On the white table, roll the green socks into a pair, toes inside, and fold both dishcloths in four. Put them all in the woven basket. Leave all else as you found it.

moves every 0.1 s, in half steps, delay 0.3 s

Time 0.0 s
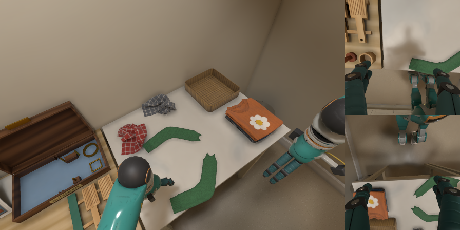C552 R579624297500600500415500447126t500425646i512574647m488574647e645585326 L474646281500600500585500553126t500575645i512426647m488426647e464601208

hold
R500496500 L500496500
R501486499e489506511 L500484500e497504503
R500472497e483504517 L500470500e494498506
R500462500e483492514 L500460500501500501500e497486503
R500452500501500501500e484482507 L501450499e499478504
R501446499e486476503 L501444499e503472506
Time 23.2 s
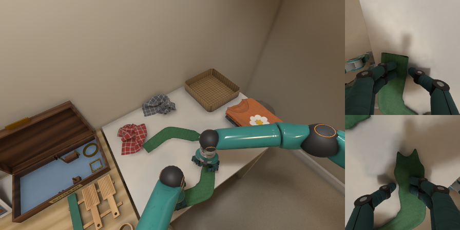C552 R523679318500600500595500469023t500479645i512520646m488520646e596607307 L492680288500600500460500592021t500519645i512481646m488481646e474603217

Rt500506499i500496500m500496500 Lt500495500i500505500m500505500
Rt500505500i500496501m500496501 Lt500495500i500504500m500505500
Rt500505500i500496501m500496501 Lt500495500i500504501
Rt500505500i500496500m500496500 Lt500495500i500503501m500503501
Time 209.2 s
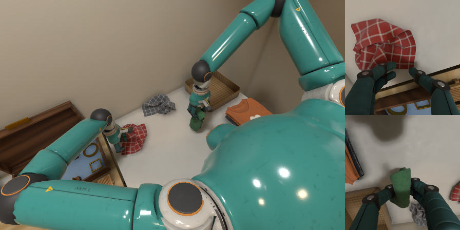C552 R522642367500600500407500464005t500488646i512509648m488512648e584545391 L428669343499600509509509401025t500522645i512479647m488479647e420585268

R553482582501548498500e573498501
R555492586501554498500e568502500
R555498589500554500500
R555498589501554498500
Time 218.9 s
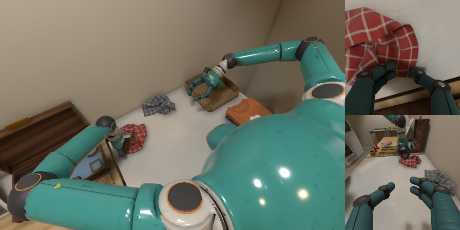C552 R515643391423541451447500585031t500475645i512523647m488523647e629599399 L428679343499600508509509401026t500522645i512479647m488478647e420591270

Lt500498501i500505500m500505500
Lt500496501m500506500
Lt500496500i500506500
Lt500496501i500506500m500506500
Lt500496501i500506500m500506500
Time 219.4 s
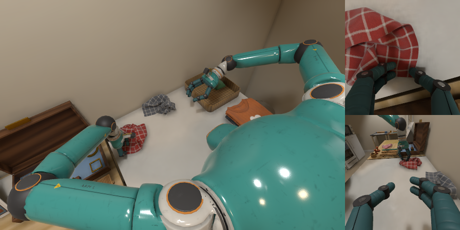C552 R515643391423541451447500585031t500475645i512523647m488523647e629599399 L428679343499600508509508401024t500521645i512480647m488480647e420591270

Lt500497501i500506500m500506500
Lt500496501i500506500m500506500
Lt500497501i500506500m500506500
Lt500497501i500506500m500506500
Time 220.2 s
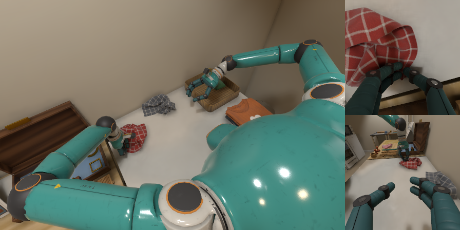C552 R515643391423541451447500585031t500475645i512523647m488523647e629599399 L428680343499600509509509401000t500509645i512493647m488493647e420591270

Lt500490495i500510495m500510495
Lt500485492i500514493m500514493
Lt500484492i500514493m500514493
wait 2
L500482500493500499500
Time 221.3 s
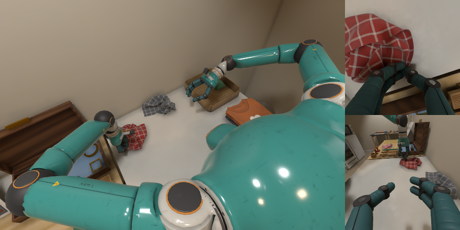C552 R514643391423541451447500585031t500475645i512523647m488523647e629599399 L429670344500600502509502400000t500507645i512497647m488496647e420587272

L524400509498494499500
L527400511498492499500
L531402512500490500500
L536404513500488500500
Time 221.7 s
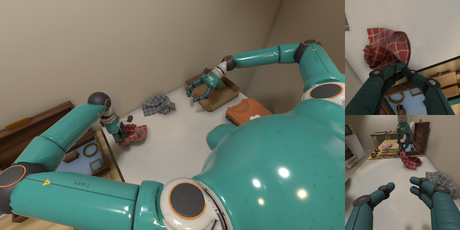C552 R515643391423541451447500585031t500475645i512523647m488523647e629599399 L433649345500600500514500401000t500507645i512497647m488496647e421577272

L540406514498486499500e514456521
L542412515498482499500e514460524
L543416516500464500500e516462525
L542426515500440500500
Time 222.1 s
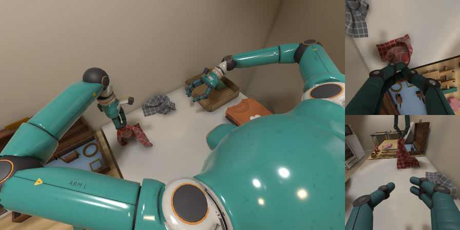C552 R515643391423541451447500585031t500475645i512523647m488523647e629599399 L441627347500600500523500403000t500507645i512497647m488496647e423568274

L543430516500422500500
L542440515498412499500
L542446515498408499500
L540454514500406500500e523462523
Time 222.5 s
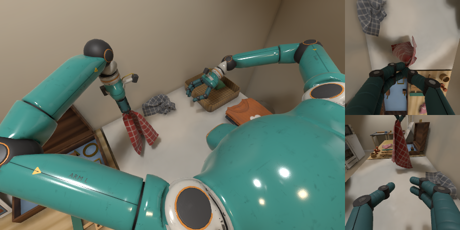C552 R515643391423541451447500585031t500475645i512523647m488523647e629599399 L451610350500600501561501420000t500507645i512497647m488497647e427560280

L536466513500404500500e522464520
L534478512500406500500e519472518
L533486510498406499500e518476516
L531490512500406500500e518478516
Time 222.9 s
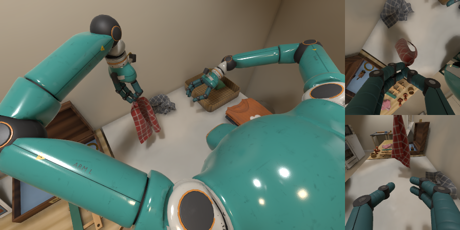C552 R515643391423541451447500585031t500475645i512523647m488523647e629599399 L459599353500600500598501479000t500506645i512497647m488497646e431553285

L531492512500406500500e518480516
L531494509500406500500e519478515
L531496509500406500500e520476513
L530502511500406500500e520478513
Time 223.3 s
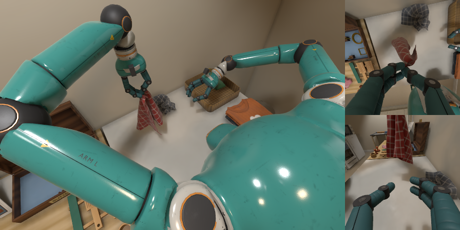C552 R515643391423541451447500585031t500475645i512523647m488523647e629599399 L467597356500600500588500548000t500506645i512497647m488498646e435548288

L530508511500406500500e522478514
L528514509500408500500
L525520507498420499500
L521516506500438500500
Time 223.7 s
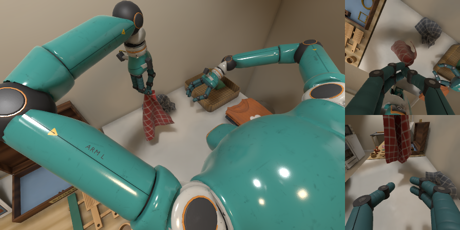C552 R515643391423541451447500585031t500475645i512523647m488523647e629599399 L473597358500600500534500594000t500506645i512497647m488498646e440542291

L512510504500464500500
hold
hold
hold
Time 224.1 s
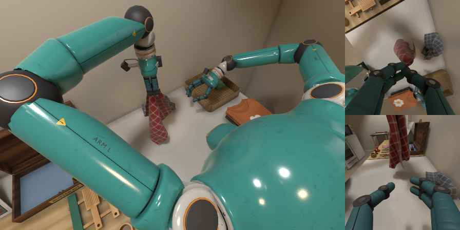C552 R515643391423541451447500585031t500475645i512523647m488523647e629599399 L478601359500600500488500599000t500506645i512497647m488498646e442541293

hold
hold
hold
hold
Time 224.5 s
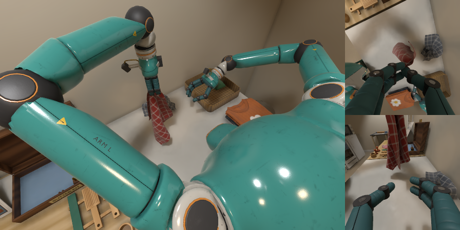C552 R515643391423541451447500585031t500475645i512523647m488523647e629599399 L478601359500600500488500599000t500506645i512497647m488498646e442541293

hold
hold
hold
hold
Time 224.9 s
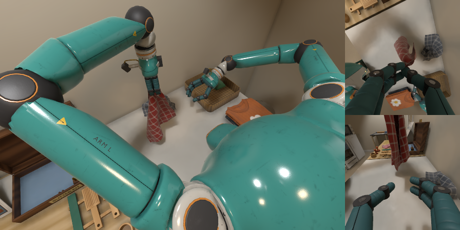C552 R515643391423541451447500585031t500475645i512523647m488523647e629599399 L478601359500600500488500599000t500506645i512497647m488498646e442541293

hold
hold
hold
hold
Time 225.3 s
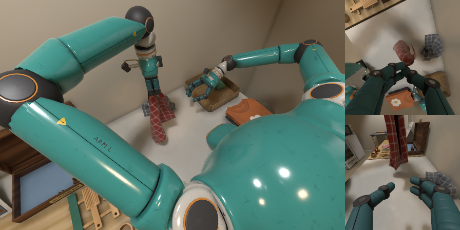C552 R515643391423541451447500585031t500475645i512523647m488523647e629599399 L478601359500600500488500599000t500506645i512497647m488498646e442541293

hold
hold
hold
hold
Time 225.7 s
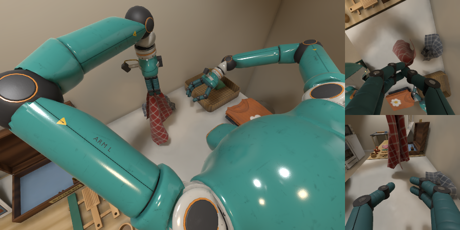C552 R515643391423541451447500585031t500475645i512523647m488523647e629599399 L478601359500600500488500599000t500506645i512497647m488498646e442541293

hold
hold
hold
hold
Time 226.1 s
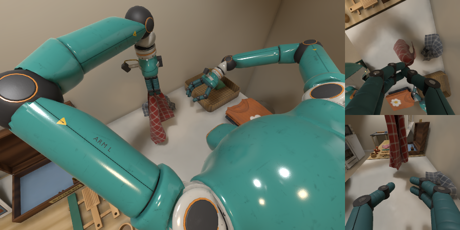C552 R515643391423541451447500585031t500475645i512523647m488523647e629599399 L478601359500600500488500599000t500506645i512497647m488498646e442541293

hold
hold
hold
hold
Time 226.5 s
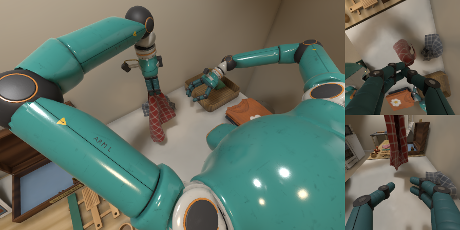C552 R515643391423541451447500585031t500475645i512523647m488523647e629599399 L478601359500600500488500599000t500506645i512497647m488498646e442541293

hold
hold
hold
hold
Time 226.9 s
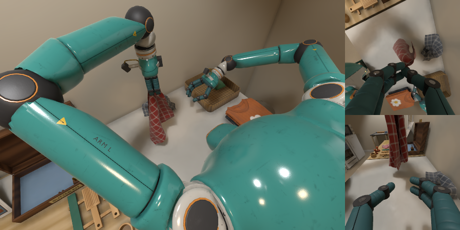C552 R515643391423541451447500585031t500475645i512523647m488523647e629599399 L478601359500600500488500599000t500506645i512497647m488498646e442541293

hold
hold
hold
hold
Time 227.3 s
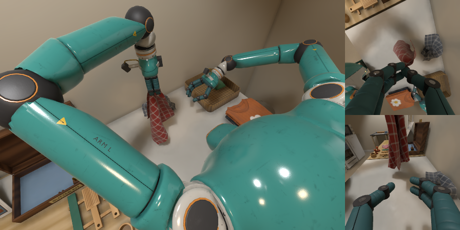C552 R515643391423541451447500585031t500475645i512523647m488523647e629599399 L478601359500600500488500599000t500506645i512497647m488498646e442541293

hold
hold
hold
hold
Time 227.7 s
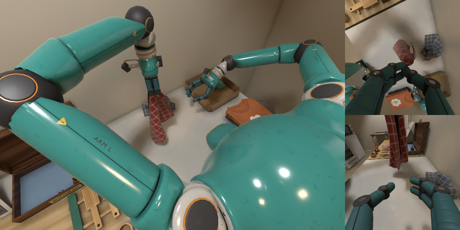C552 R515643391423541451447500585031t500475645i512523647m488523647e629599399 L478601359500600500488500599000t500506645i512497647m488498646e442541293

hold
hold
hold
hold
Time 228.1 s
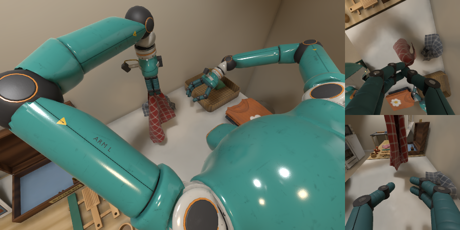C552 R515643391423541451447500585031t500475645i512523647m488523647e629599399 L478601359500600500488500599000t500506645i512497647m488498646e442541293

hold
hold
hold
hold
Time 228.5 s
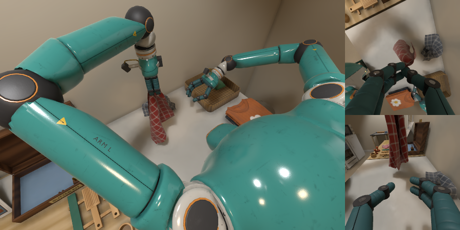C552 R515643391423541451447500585031t500475645i512523647m488523647e629599399 L478601359500600500488500599000t500506645i512497647m488498646e442541293

hold
hold
hold
hold
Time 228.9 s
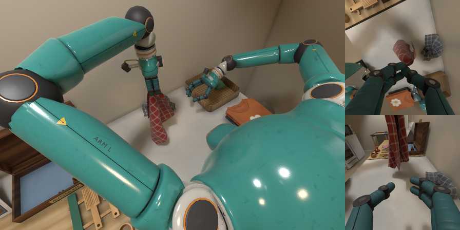C552 R515643391423541451447500585031t500475645i512523647m488523647e629599399 L478601359500600500488500599000t500506645i512497647m488498646e442541293

hold
hold
hold
hold
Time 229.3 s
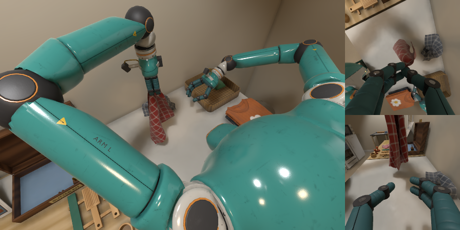C552 R515643391423541451447500585031t500475645i512523647m488523647e629599399 L478601359500600500488500599000t500506645i512497647m488498646e442541293

hold
hold
hold
hold
hold
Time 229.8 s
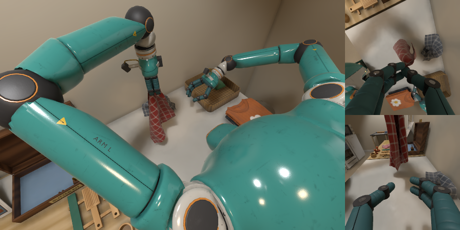C552 R515643391423541451447500585031t500475645i512523647m488523647e629599399 L478601359500600500488500599000t500506645i512497647m488498646e442541293

hold
hold
hold
hold
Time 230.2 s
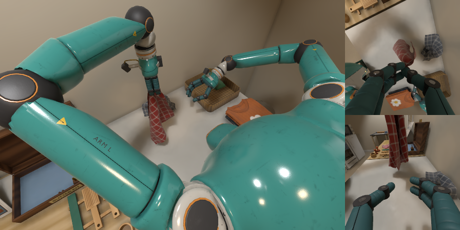C552 R515643391423541451447500585031t500475645i512523647m488523647e629599399 L478601359500600500488500599000t500506645i512497647m488498646e442541293

hold
hold
hold
hold
hold
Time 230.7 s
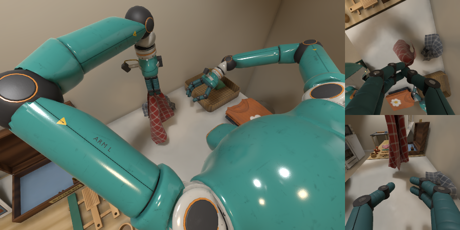C552 R515643391423541451447500585031t500475645i512523647m488523647e629599399 L478601359500600500488500599000t500506645i512497647m488498646e442541293

hold
hold
hold
hold
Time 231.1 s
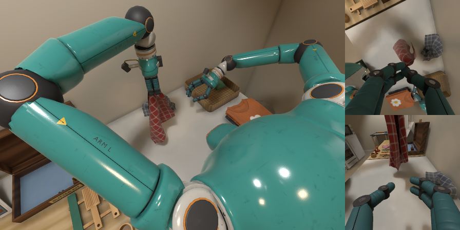C552 R515643391423541451447500585031t500475645i512523647m488523647e629599399 L478601359500600500488500599000t500506645i512497647m488498646e442541293

hold
hold
hold
hold
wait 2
